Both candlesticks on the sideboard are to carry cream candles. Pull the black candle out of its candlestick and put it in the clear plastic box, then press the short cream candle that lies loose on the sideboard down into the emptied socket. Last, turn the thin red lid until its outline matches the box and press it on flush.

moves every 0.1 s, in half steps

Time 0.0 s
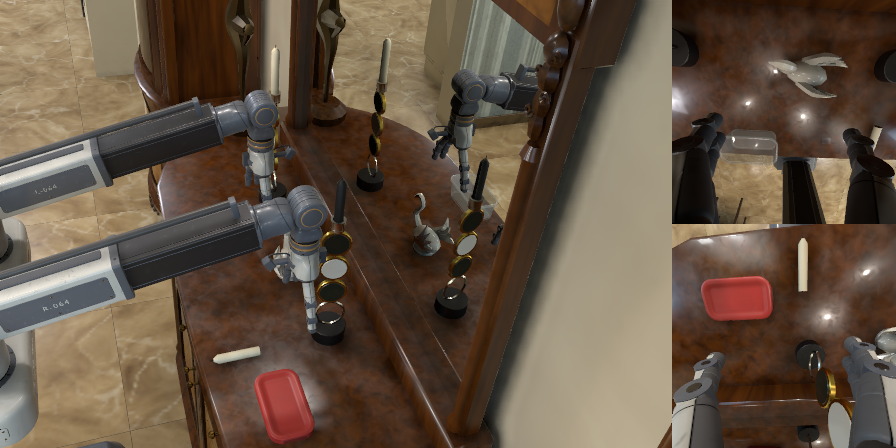C539 R498780525500600500468500595126t500425646i512574647m488574647e474724517 L470776606501600500532500405126t500575645i512426647m488426647e447721598

R498498499 L498498499t500499500i500501500m500501500
R499496497 L499494497499502497500t500491500i500509500m500509500
R499496491 L500492496497504497500t500488500i500512500m500512500
R504496474500502500500 L506480489493510491500t500489500i500511500m500511500
R509498454500506500500 L512468481487520482500t500492500i500511500m500511500
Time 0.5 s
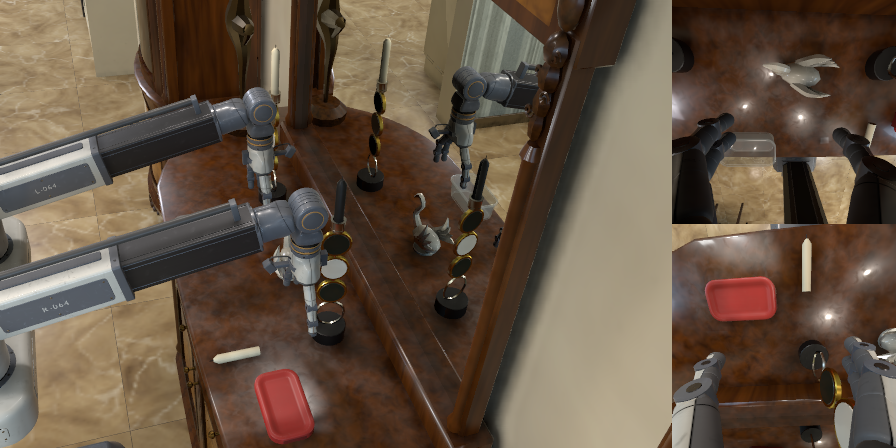C539 R499780521500600500469500595126t500425646i512574647m488574647e475724516 L472773605505600496527495404106t500562646i512439647m488439647e446720598

R514498441500510500500 L520452469479532471500t500494500i500511500m500511500
R515498439500514500500 L526442461473540460500t500494500i500511500m500511500
R512496451500512500500 L532438455469546452500t500494500i500511500m500511500
R507496471500508500500 L536438451469548447500t500493500i500511500m500511500
R503496486 L536440450472548444500t500492500i500511500m500511500
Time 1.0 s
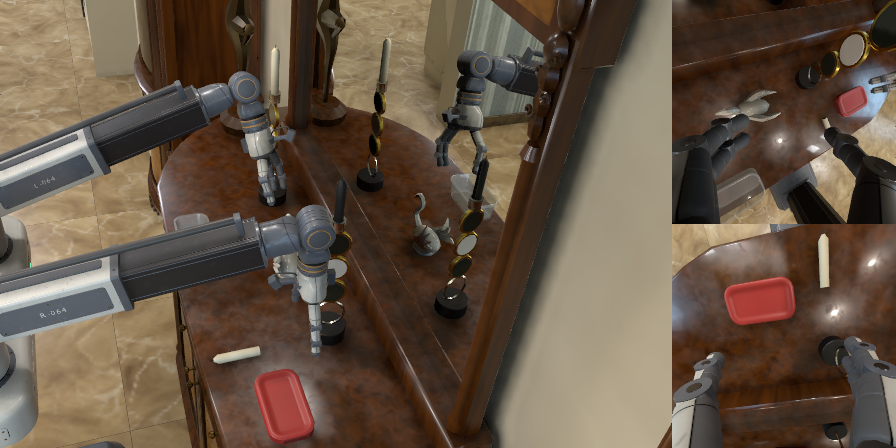C539 R502780510500600500478500597126t500425646i512574647m488574647e478724505 L481759593535587466483470406079t500553646i512456647m488456647e438713604

R500498496 L536438451473544443500t500492500i500504500m500504500
L534438449474540439500t500491500i500504500m500504500
L536438450473536436500t500491500
L534438449474532434500t500500499i500504500m500504500
L536436450474528432500t500489498i500513498m500513498
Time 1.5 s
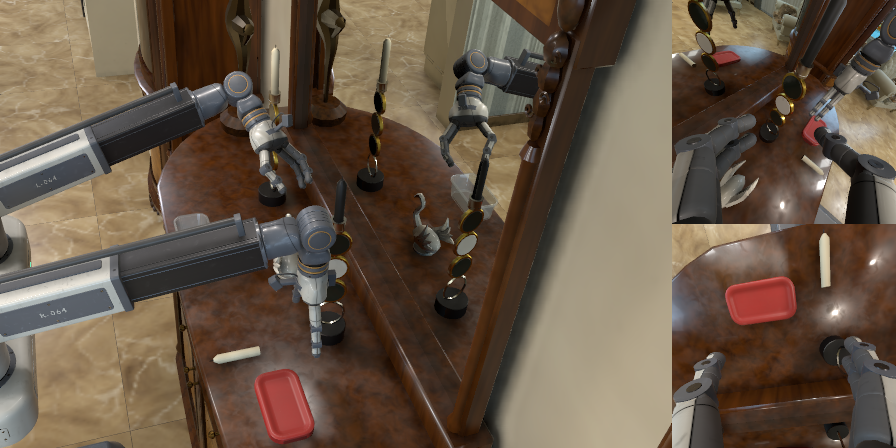C539 R502780510500600500478500597126t500425646i512574647m488574647e478724505 L491743580557550435438475426063t500543646i512462647m488462647e434718609

L534434449474522432500t500497499i500502499m500502499
L534436449474516434500t500485498i500508499m500508499
L528442455475510441500t500502501i500494501m500494501
L522452464480506452500
L516466474485504466500t500506501
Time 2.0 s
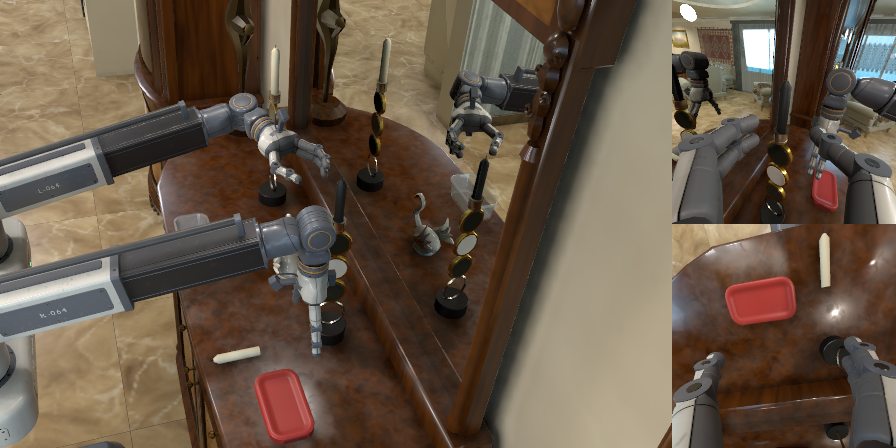C539 R502780510500600500478500597126t500425646i512574647m488574647e478724505 L499728568563506422422498437057t500538646i512464647m488464647e437728606

L508480484490502481500
L503490493
L497494497499500497500
hold
L498498499
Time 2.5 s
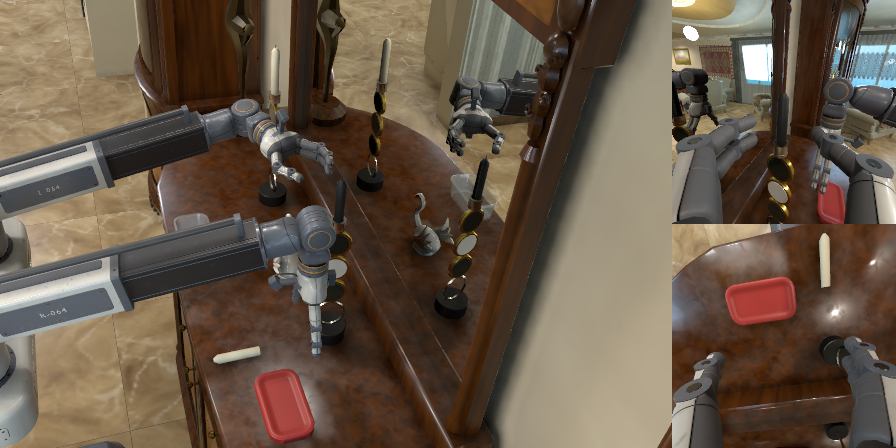C539 R502780510500600500478500597126t500425646i512574647m488574647e478724505 L500726567563500422422500437059t500539646i512462647m488462647e439731605

hold
hold
L496498499
hold
R498496499
R496494499 L494494498
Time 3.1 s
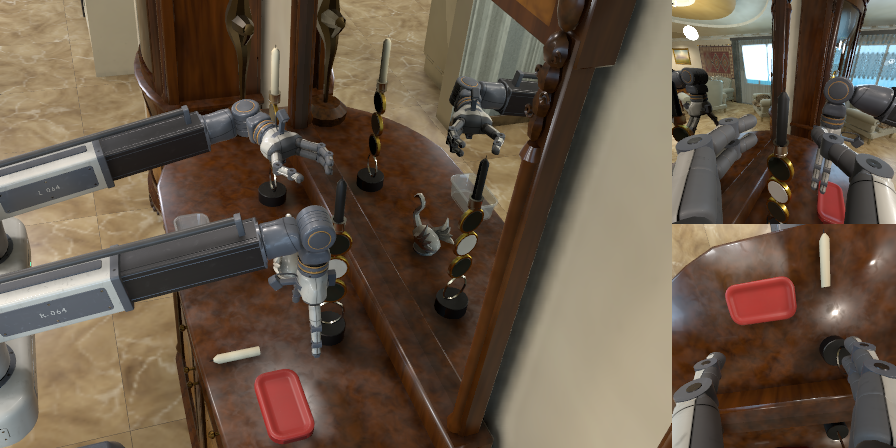C539 R502780510500600500478500597126t500425646i512574647m488574647e478724505 L500726567563500422422500437059t500539646i512462647m488462647e439731605

hold
hold
hold
L503498493t500497500i500504500m500504500
L510498485t500495500i500505500m500505500
L524496471t500495500i500505500m500505500
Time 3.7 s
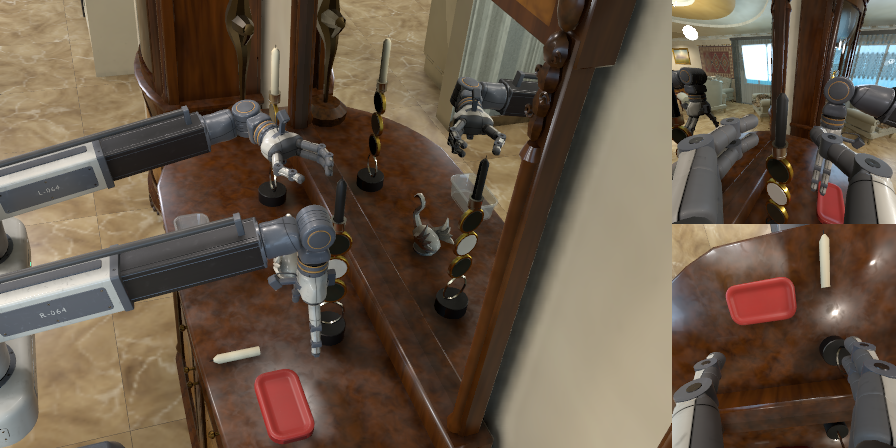C539 R502779509500600500478500597126t500425646i512574647m488574647e478724505 L501726565563500422422500437054t500537646i512465647m488465647e440730603

L535496460t500495500i500505500m500505500
L540498451t500495500i500505500m500505500
L538498450t500495500i500505500m500505500
L532496455t500495500i500506500m500506500
L527496463t500495500i500506500m500506500
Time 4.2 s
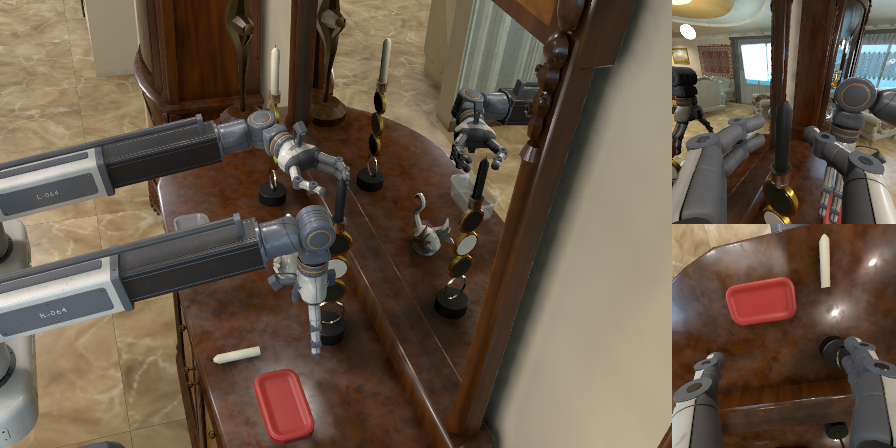C539 R502780509500600500478500597126t500425646i512574647m488574647e478724505 L510726554563500422422500437040t500529646i512472647m488472647e449730594

L516498474t500495500i500506500m500506500
L507498488t500495500i500506500m500506500
Lt500495500i500506500m500506500
L498496499t500495500i500506500m500506500
Lt500495500i500506500m500506500
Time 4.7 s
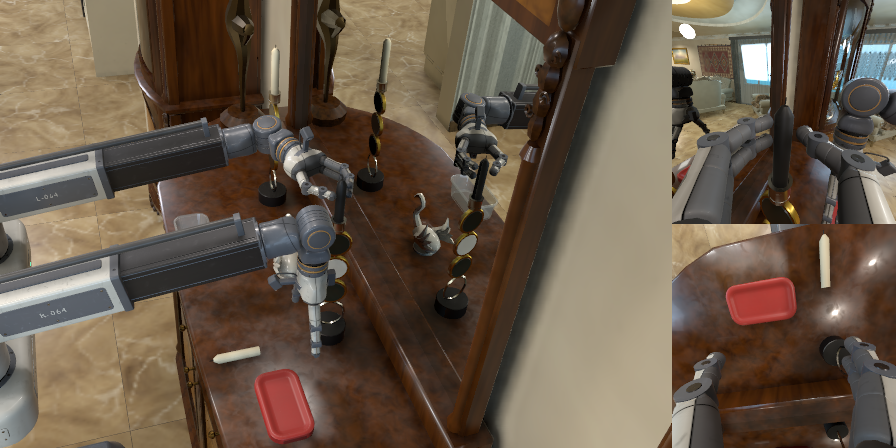C539 R502779509500600500478500597126t500425646i512574647m488574647e478724505 L513726551563500422422500437023t500521646i512481647m488481647e451730592

Lt500495500i500506500m500506500
Lt500495500i500506500m500506500
Lt500496499i500504499m500504499
Lt500487495i500510496m500510496
Lt500479489i500516492m500516492
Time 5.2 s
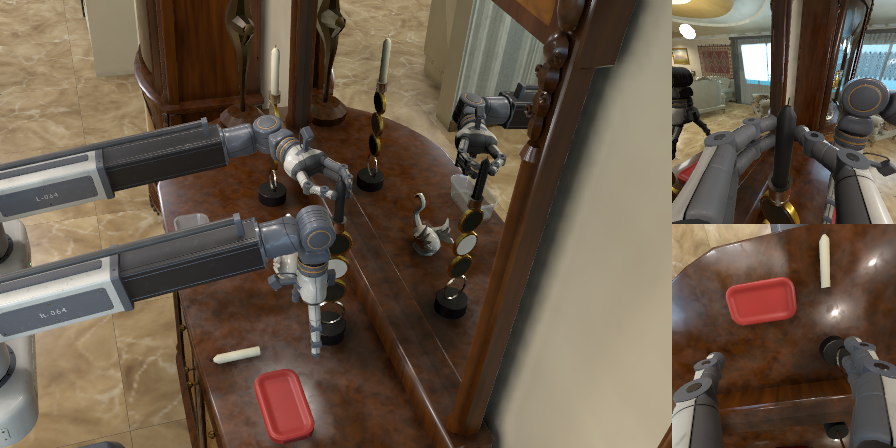C539 R502779509500600500478500597126t500425646i512574647m488574647e478724505 L513726551563500422422500437016t500518646i512485647m488485647e451730592

L498492499t500476488i500518492m500518491
L498486499i500518492m500519492
L498478499
L496474500
L496470500
